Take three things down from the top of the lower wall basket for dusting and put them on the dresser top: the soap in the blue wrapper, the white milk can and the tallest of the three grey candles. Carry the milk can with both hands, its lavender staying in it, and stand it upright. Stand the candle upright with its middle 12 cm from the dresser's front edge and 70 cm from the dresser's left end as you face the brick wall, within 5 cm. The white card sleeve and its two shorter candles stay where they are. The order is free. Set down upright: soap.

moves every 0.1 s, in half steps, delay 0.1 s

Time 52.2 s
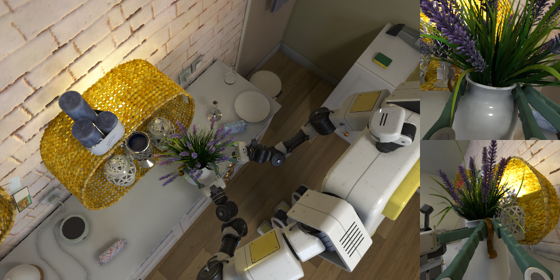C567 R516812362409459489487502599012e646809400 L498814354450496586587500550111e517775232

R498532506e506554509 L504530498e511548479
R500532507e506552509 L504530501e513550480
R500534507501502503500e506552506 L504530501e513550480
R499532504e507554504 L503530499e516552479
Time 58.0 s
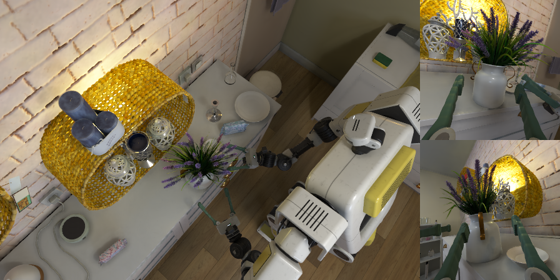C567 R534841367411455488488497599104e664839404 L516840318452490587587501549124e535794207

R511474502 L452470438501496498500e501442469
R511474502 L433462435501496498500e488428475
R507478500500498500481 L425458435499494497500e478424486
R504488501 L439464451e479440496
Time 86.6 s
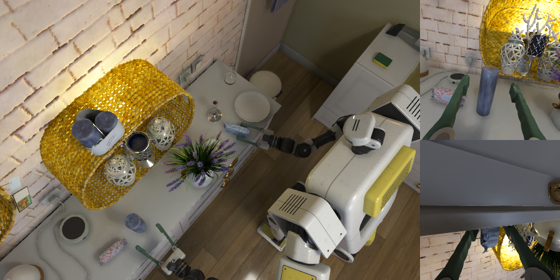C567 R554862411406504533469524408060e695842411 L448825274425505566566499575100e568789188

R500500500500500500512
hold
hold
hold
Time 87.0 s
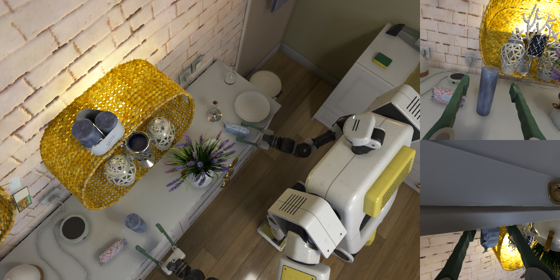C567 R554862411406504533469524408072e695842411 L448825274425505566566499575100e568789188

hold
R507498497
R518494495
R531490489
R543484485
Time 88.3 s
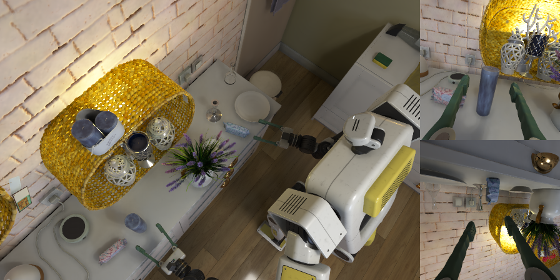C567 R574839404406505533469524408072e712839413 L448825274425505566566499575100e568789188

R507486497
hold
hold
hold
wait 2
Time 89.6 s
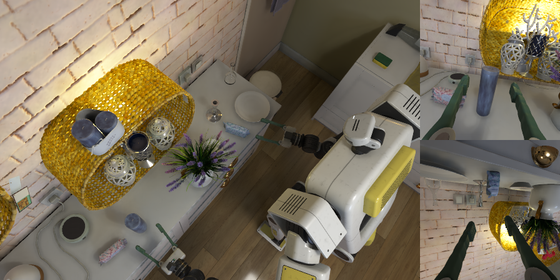C567 R575836404406505533469524408072e713838413 L448825274425505566566499575100e568789188

hold
hold
hold
hold
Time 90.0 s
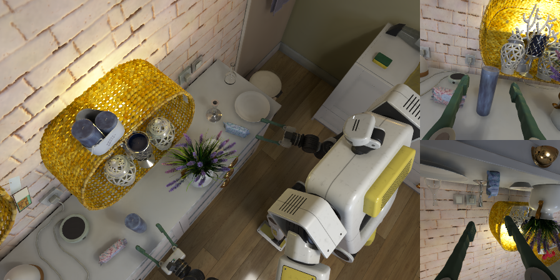C567 R575836404406505533469524408072e713838413 L448825274425505566566499575100e568789188

done
